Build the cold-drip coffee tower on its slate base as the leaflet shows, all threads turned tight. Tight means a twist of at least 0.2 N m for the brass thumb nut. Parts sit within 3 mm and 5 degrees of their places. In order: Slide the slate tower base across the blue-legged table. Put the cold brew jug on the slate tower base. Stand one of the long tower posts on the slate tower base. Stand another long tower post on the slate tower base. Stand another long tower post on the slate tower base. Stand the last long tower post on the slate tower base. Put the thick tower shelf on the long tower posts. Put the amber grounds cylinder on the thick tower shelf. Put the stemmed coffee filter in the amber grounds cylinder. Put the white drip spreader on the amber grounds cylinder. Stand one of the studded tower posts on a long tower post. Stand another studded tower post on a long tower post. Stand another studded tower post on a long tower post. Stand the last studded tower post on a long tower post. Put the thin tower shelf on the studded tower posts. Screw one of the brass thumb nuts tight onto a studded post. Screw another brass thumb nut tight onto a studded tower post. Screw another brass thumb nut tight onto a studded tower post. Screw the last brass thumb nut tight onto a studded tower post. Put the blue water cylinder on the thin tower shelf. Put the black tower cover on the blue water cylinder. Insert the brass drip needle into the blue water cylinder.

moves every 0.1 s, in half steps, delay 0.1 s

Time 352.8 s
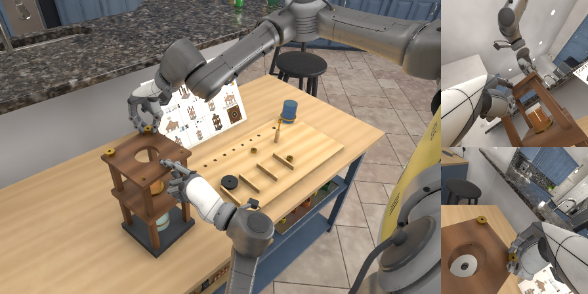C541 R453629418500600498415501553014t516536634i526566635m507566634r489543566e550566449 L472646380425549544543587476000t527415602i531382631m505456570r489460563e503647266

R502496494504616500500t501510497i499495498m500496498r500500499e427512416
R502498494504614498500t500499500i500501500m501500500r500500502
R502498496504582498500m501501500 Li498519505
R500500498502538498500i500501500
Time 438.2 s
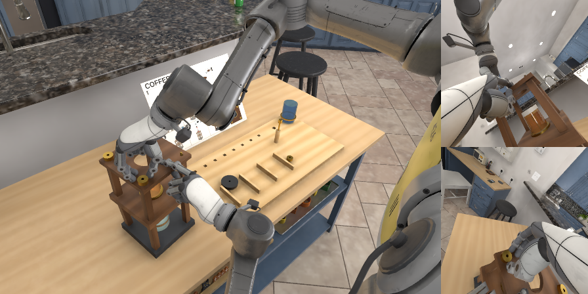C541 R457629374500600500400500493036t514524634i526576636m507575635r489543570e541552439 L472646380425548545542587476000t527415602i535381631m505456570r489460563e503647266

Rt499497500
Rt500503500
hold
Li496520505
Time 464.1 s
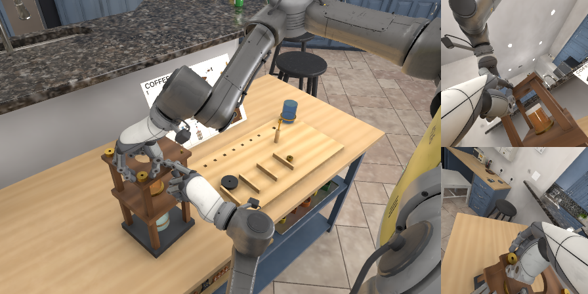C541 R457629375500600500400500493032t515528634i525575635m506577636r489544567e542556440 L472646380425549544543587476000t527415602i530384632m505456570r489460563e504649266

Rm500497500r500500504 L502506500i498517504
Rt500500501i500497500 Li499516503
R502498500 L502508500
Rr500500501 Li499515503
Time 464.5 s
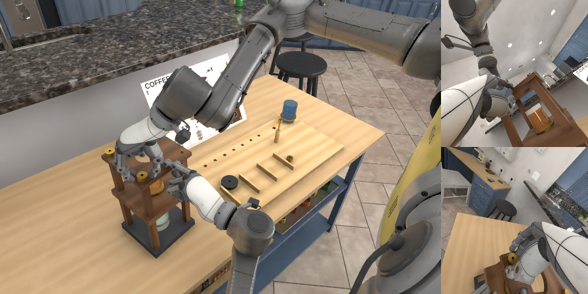C541 R457629375500600500400500493030t515528634i525573635m506574636r489543571e542556440 L472646380425549544543587476000t527415602i530383631m505456570r489460563e504649266

Li499516504
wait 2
Rt501504500i500497500m501497500 L502508500i499516504
Rt501506500i500494500m501493500 Li500516504
Rt501506500m500494500 Li500516504
Rt501505500i500495500m500494500 Li500516504
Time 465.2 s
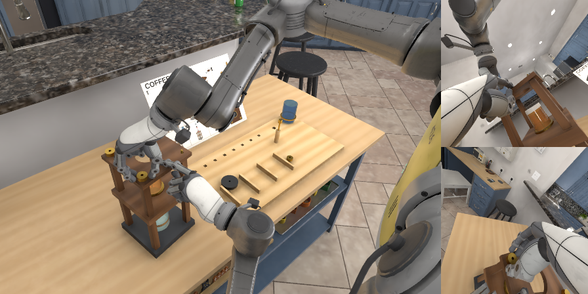C541 R457629375500600500400500493021t515532635i525569636m507569636r489543571e542556440 L472646380425549544543587476000t527415602i531382631m505456570r489460563e504649266

Rt500500499i500495500m500495500 Li499515504
Rt501515495i499494498m500493497r500500499
Rt504532487i498487494m499486492r500500497
Rt506546477i497480491m498480488 Li499515505
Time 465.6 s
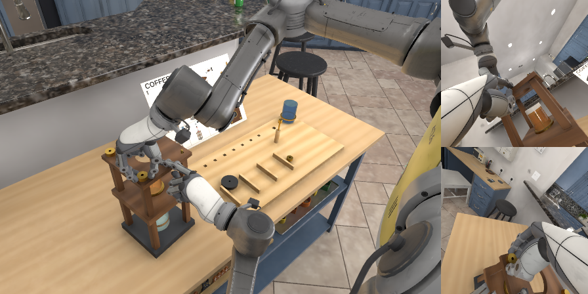C541 R457629375500600500400500493016t516533634i525566635m507566636r489543571e542556440 L472646380425549544543587476000t527415602i531382631m505456570r489460563e504649266

Rt506545477i497480491r500500497 L502508500
Rt506543477i496479491m500481490r500500497
Rt505542477i495477490m503485492r500500497 Li500515504
Rt505540479m503486493r500500497
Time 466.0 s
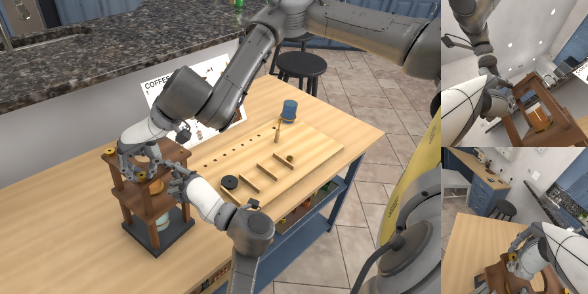C541 R457629375500600500400500493011t516537633i526567635m503562633r489544567e542557440 L472646380425549544543587476000t527415602i530381631m505456570r489460563e504649266

Rt504539480i497477490m501486493r500501497
Rt504537482i497480492m500488494r500501497 L500508502i501516504
R500498498500508500500t503534484m501489495r500501497 Le494492502
R500498498500530500500t502531486i495482493m501491496
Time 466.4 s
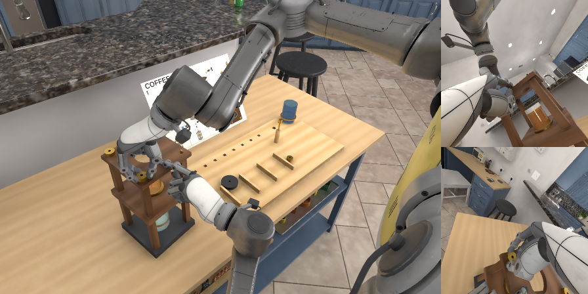C541 R457629375500600500400500494012t516536634i527567635m506562633r489545563e542557440 L472647380425549544543587476000t527415602i531380631m505456570r489460563e504648266

R500498496500550500500t502529487i496483493m500492496r500501498
R500498496500558500500t502528489i496484494 L502508500
R500498496500550500500t501527489r500502499 L502508500i500517505
R500498498502530500500t502530486i496482493m500487494
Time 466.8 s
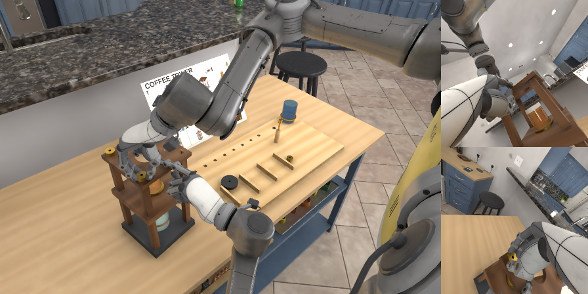C541 R457629375500600499404501528013t516536634i526566635m506565634r489546560e537559435 L472647380425549544543587477000t527415602i532381631m505456570r489460563e504648266

Rt502532485m500485493
Rt503535484i496481493m500484493
Rt503537482i496481492m500483492 L502508502i499518505
Rt501523492i497488496m500489496
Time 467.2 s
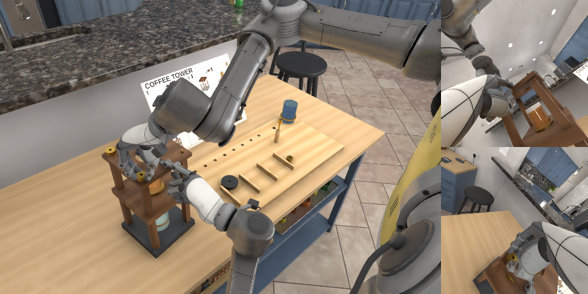C541 R457629375500600500406500535013t516536634i527565635m507566634r489547560e537559434 L472647380425549544543587476000t527415602i532380631m505456570r489460563e504648266

Rt500504499i499498499m499498499 Li499519505
R502496500t500499500i499501500m499500500
Rm500501500
Ri499501500m500501500 Li499520505
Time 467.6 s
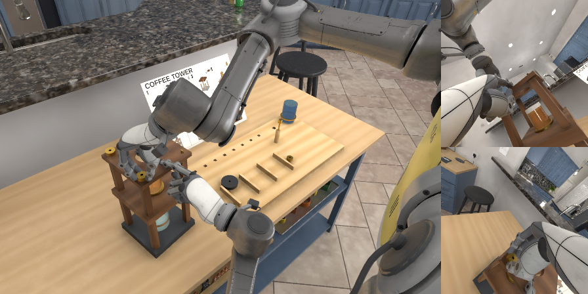C541 R457629374500600500407500536017t516533634i527567635m506566635r489547560e537559434 L472647380425549544543587477000t527415602i531380631m505456570r489460563e504648266

Rt500501500i500501500m500501500
Rt500498499i500504499m500504499
Rt499492499i500509500m500509500r500498504
Rt498490499i499509500r500499505
Rt499494501i499505501r500499506
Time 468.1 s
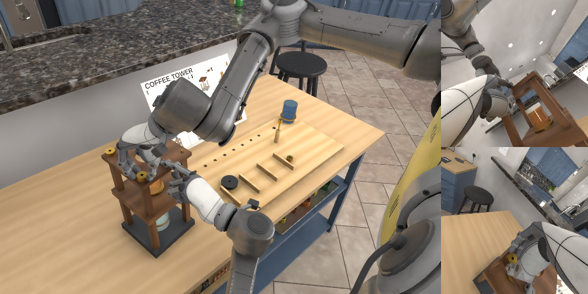C541 R457629374500600500407500536029t515528633i527574635m506574635r489546562e536559434 L472647380425549544543587477000t527415602i531381631m505456570r489460563e504648266

R502498500r500499506 Li498520505
Rr500499505
R502488502r500498504e502488502
R502466502r500499502e504474504 Li499521505
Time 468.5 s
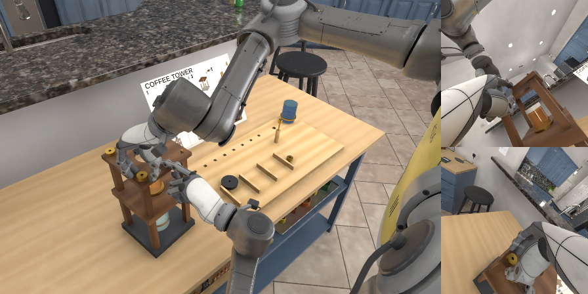C541 R457628374500600500407500536036t514524634i526577636m506576635r489544570e536558434 L472647380425549544543587476000t527415602i531381631m505456570r489460563e504648266

R504442504e506462504
R508422510e514450512 L502510500
R519428527500502500500t500499500i500501500m500501501e523452523
R536452555500508500500e539466543 L502508502
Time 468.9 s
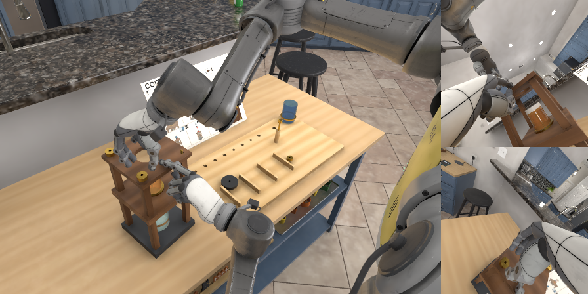C541 R458616376500600500407500536036t514524634i526577636m506576635r489543571e539548436 L472647380425549544543587477000t527415602i532381631m505456570r489460563e504648266

R550488578500514500500e550492560
R555518590500514500500e556512566
R559538590500514498500e560520566 Li498521505
R561546588500514498500e562526562 Li498522505
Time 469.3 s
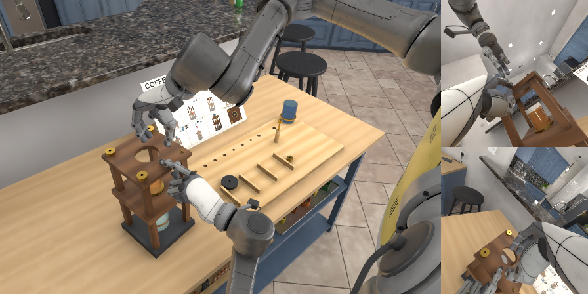C541 R468615392499600500410499544038t514524634i526578636m506577636r489543571e551549449 L472646380425549544543587476000t527415602i531381631m505456570r489460563e504648266

R563546586500514498500e566526560
R565544584500514500500e568524554
R567546584500514500500e572524552
R569546580500514498500e573526546
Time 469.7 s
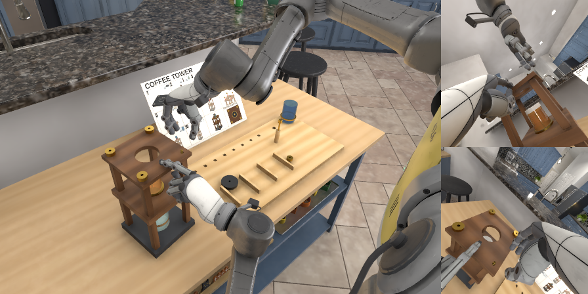C541 R481624410499600500415499553038t514524634i526578636m506577636r489543571e566554461 L472647380425549544543587477000t527415602i531381631m505456570r489460563e504648266

R572544578500514498500e575522542
R574546574500514498500e577522538
R576544572500514498500
R578546571500514498500
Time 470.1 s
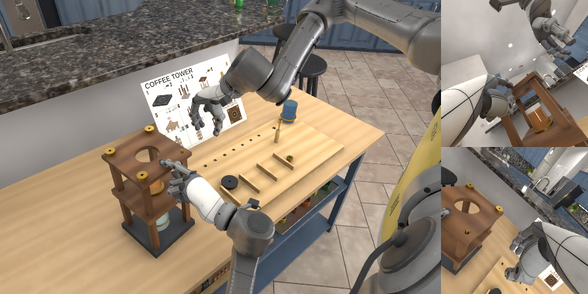C541 R496634427500600499421500561038t514524634i526578636m506577636r489543571e583559470 L472646380425549544543587476000t527415602i531381631m505456570r489460563e504648266

R580546569502514500500 L500508500
R582546565502514500500e581516521
R582544563500514500500 Li500521505
R584544559500514498500 L500508498
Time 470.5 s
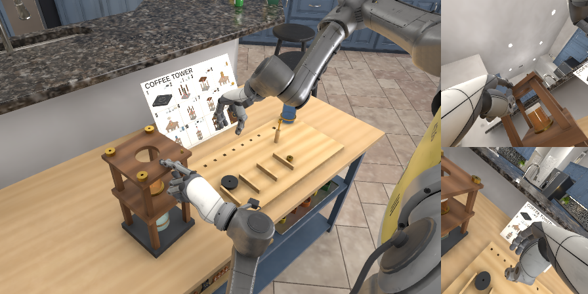C541 R515645443499600500428500570038t514524634i526578636m506577636r489543571e601563475 L472646380425549544543587476000t527415602i530381631m505456570r489460563e504648266

R588546559500514498500
R590546555500514500500e584506505
R590544553500514500500
R590544549500514500500
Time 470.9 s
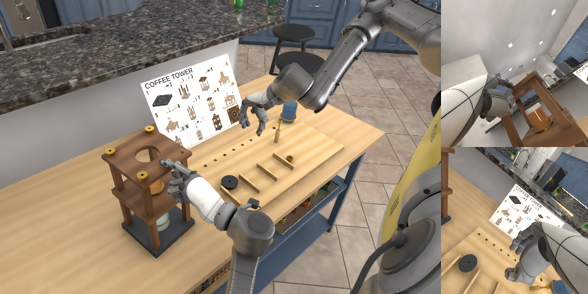C541 R532653453500600500435500576038t514524634i526578636m506577636r489543571e620565476 L472646380425549544543587476000t527415602i531382631m505456570r489460563e504648266

R593544547500514500500
R597544545500514500500 Li499521506
R595546541500514500500
R591552539500516500500e556500488
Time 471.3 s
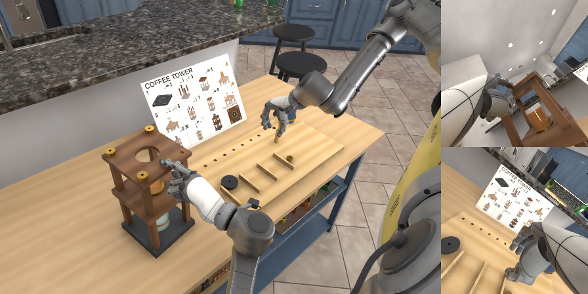C541 R552663463500600499443500582038t514524634i526578636m506577636r489543571e637566474 L472646380425549544543587477000t527415602i531382631m505456570r489460563e504648266

R581564535500514498500e534512491
R561582526500510498500e516534495 Li499520505
R542592515e500548498 Li500519505
R520590507e488556500
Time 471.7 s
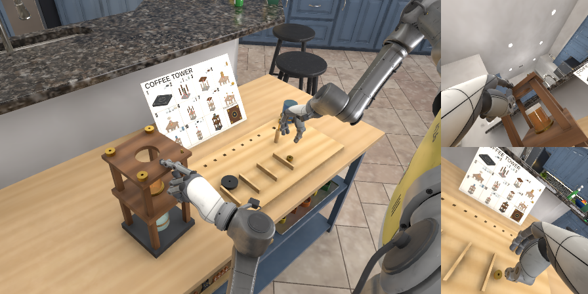C541 R567678470500600499450501587038t514524634i526578636m506577636r489543571e642572472 L472646380425549544543587477000t527415602i531382632m505456570r489460563e504648266

R506576502e484552499 Li500519504
R500556498e484546497 Li500518504
R498534496e488526500 Li500519504
R500514496
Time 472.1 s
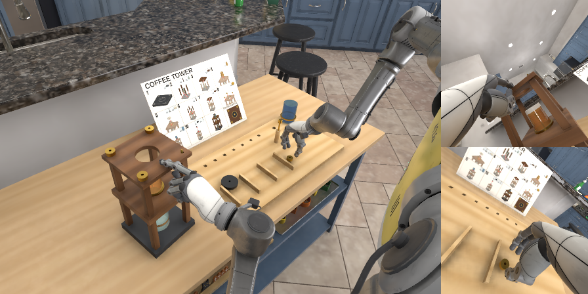C541 R569694471501600499450501587038t514524634i526578636m506577636r489543571e639581472 L472646380425549544543587477000t527415602i531381631m505456570r489460563e504648266

hold
R500498498
hold
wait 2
R496498498
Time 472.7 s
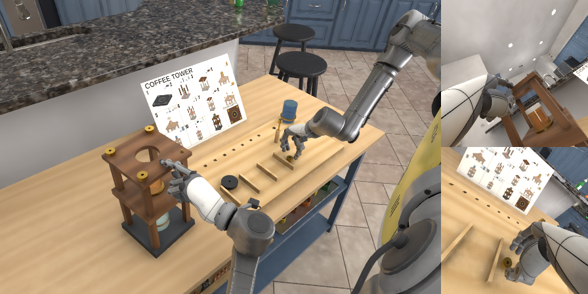C541 R569694471500600499450501587038t514524634i526578636m506577636r489543571e639581472 L472646380425549544543587477000t527415602i531381631m505456570r489460563e504648266

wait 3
Li499519505
hold
hold
R502512496
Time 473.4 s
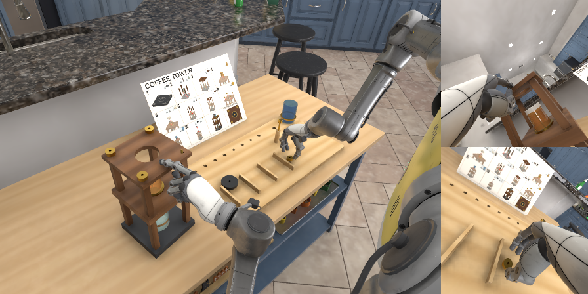C541 R568694471500600499450501587038t514524634i526578636m506577636r489543571e638581472 L472646380425549544543587476000t527415602i531381631m505456570r489460563e504648266

R506526494t501503500i500497500m500497500
R504530494t501506500i500494500m500494500
R502522498502500502500t502509500i500491500m500494500
R500512498t501505500m500494500
